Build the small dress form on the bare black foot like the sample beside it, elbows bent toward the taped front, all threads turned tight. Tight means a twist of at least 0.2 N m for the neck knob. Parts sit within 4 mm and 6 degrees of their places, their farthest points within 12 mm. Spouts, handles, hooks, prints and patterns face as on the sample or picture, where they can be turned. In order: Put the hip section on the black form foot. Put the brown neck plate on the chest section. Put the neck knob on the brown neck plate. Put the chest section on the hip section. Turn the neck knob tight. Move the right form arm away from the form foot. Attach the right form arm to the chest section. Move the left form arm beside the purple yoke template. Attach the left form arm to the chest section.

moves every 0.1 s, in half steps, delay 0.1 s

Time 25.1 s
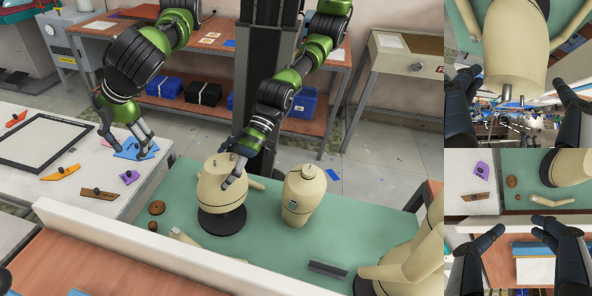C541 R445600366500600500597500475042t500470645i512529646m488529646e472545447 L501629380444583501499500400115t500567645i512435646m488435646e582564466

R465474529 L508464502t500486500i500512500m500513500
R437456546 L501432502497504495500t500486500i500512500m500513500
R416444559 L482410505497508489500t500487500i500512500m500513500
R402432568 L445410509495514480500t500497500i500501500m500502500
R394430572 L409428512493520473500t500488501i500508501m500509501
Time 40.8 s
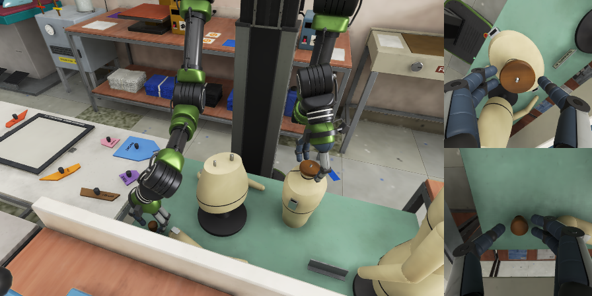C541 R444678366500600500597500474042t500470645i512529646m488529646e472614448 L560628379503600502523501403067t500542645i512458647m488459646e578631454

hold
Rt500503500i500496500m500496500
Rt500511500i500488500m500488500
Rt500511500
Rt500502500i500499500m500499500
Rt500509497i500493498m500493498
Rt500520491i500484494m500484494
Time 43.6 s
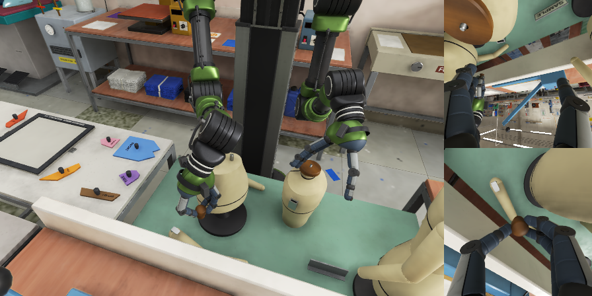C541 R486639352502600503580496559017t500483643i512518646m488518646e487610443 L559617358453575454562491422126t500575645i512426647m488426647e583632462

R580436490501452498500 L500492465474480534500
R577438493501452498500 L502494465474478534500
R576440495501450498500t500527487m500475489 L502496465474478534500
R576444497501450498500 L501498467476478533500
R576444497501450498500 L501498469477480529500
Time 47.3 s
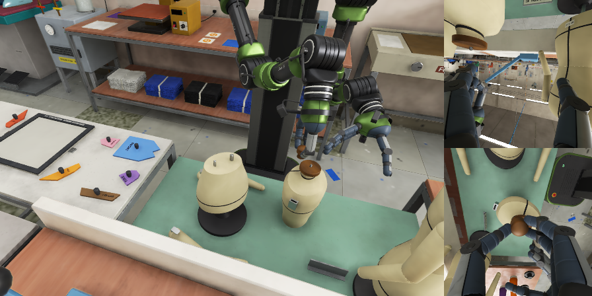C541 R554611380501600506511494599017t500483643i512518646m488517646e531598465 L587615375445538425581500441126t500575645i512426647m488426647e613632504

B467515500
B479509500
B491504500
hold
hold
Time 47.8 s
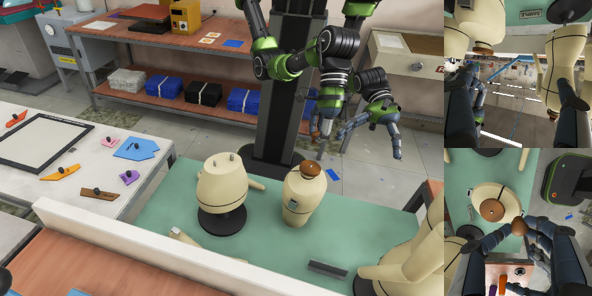C541 R565611393500600506511494599017t500483643i512518646m488517646e542598477 L599615388445537425581500441126t500575645i512426647m488426647e624632516

hold
hold
hold
hold
hold
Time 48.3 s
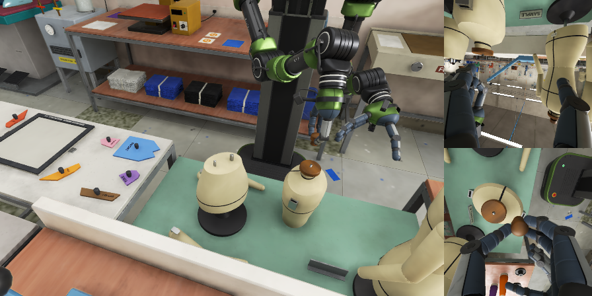C541 R564611392501600506511494599017t500483643i512518646m488517646e542598477 L598615387446538425581500441126t500575645i512426647m488426647e624632516

hold
hold
hold
hold
R494500484 L487512515
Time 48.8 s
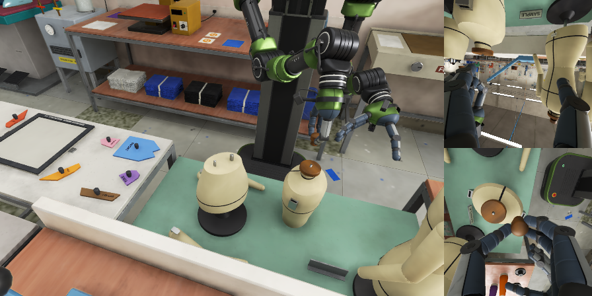C541 R564612392501600506511494599017t500483643i512518646m488517646e542598477 L598615387446538425581500441126t500575645i512426647m488426647e624632516

R488502463 L471530527
R478506438 L452554545
R477512427500500500500t500526487m500475488 L438570557
R480526440 L429582567
R487536465 L423588567
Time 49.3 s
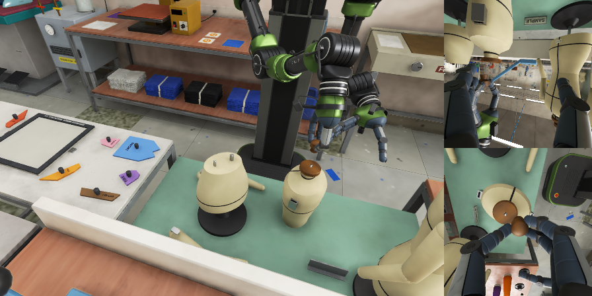C541 R562613383501600507511493599017t500483643i512518646m488517646e541592472 L592622392446538425581500441126t500575645i512426647m488426647e626631524

R495530488 L420586546
L420580517
L431562487
R498502501 L446544470
L466522474
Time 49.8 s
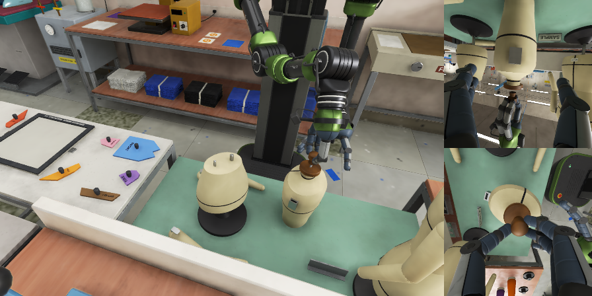C541 R561618379501600507511493599017t500483643i512518646m488517645e540590471 L577639400446538425581500441126t500575645i512426647m488426647e632630528

hold
hold
hold
hold
hold
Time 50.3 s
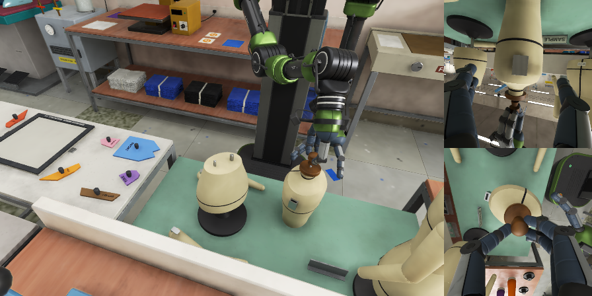C541 R561618379501600506511493599017t500483643i512518646m488517645e540590471 L572642396446538425581500441126t500575645i512426647m488426647e631631523

L491506489
L482512476
L470520460
L464524452
L463522454
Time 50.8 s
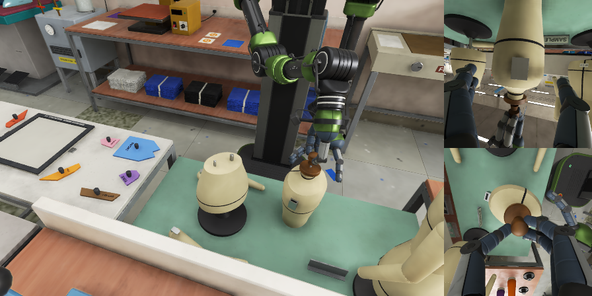C541 R561618379501600507511493599017t500483643i512518646m488517645e540590471 L570644393446538425581500441126t500575645i512426647m488426647e629632520

L469518462
L479510477
hold
L496500499
hold
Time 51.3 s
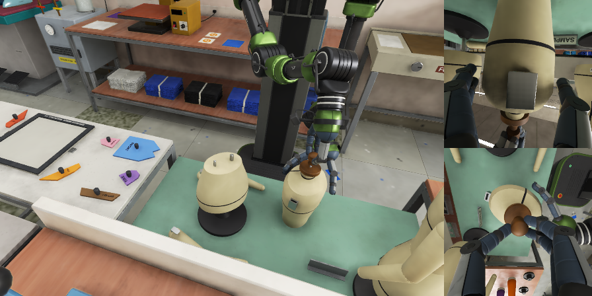C541 R561618379501600507511493599017t500483643i512518646m488517645e540590471 L565648385446538425581500441126t500575645i512426647m488426647e624632512

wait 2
Lt500492500i500508500m500509500
Lt500488500i500512500m500512500
Lt500489500m500511500
Lt500489499i500509499m500511499
Lt500489500i500510500m500511500
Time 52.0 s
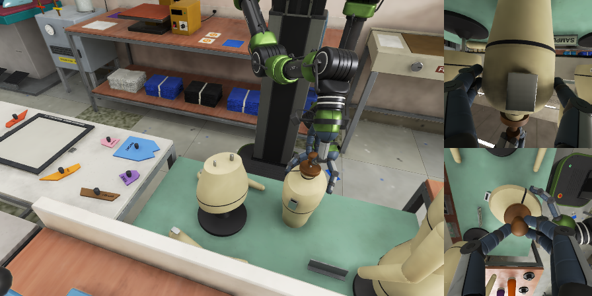C541 R561618379501600507511493599017t500483643i512518646m488517645e540590471 L565648385446538425581500441110t500565646i512437647m488437647e624632512

Rt500526488i500474487 Lt500498500i500499500m500499500
Lt500487502i500507501m500510502
L499498502499500502500t500472501i500519502m500522502
Lt500461499i500530501m500532501
Lt500463498m500532501
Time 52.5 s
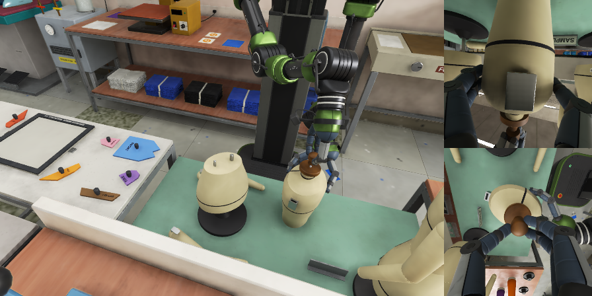C541 R561618379501600507511493599018t500483644i512517645m488517645e540590471 L565648385446538425581500441101t500558646i512441647m488440647e624632512

Lt500461496i500532499m500536499
hold
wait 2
L499502502
L499506502
L499508502
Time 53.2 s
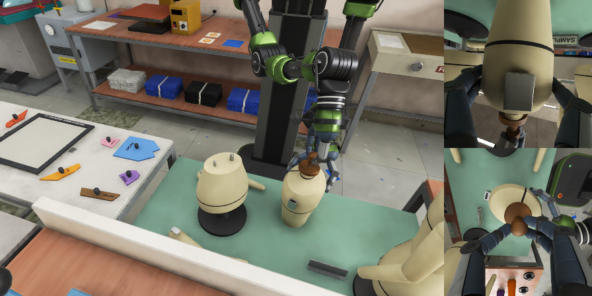C541 R561618379501600507511493599018t500483644i512517645m488517645e540590471 L565648385445537425581500441099t500557646i512442647m488440647e624632512

L501510502
L501512502
L501510502502500499500
hold
hold
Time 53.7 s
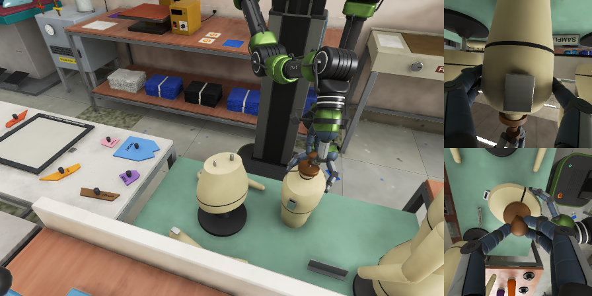C541 R560618379501600506511494599018t500483644i512517645m488517645e540590471 L564648385445536425581500441099t500557646i512442647m488440647e624632512

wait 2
R496500501
R493502502499500498500
R493506502
R495510503
R498512501501500498500
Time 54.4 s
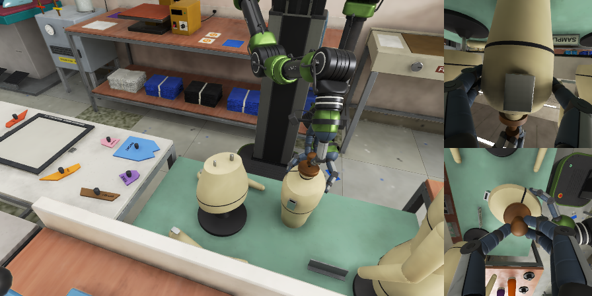C541 R560618379501600506511494599018t500483644i512517645m488517645e539591471 L564648385445537425581500441099t500557646i512442647m488440647e624632512

R500512500
R500508500
R499504502
R499498502 L500500500500500500500
R498498499
